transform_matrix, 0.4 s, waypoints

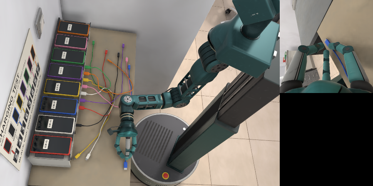R 216 381 34, -40 74 -54, 25 -48 -84, 14, tips 0 -16 153, 13 8 152, -13 7 152. Base. Camera 205 733 1228, 7 -49 -87, -89 -41 17
matrix: 0.883 0.248 -0.398 0.216 0.469 -0.476 0.744 0.381 -0.005 -0.844 -0.536 0.034; gripper: 0.014; thumb: 0.000 -0.016 0.153; index: 0.013 0.008 0.152; middle: -0.013 0.007 0.152
base: 0.000 0.000 0.000

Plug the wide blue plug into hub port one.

matrix: 0.889 0.244 -0.388 0.206 0.458 -0.480 0.748 0.401 -0.003 -0.843 -0.538 0.033; gripper: 0.025; thumb: 0.000 -0.020 0.153; index: 0.017 0.010 0.152; middle: -0.017 0.010 0.152
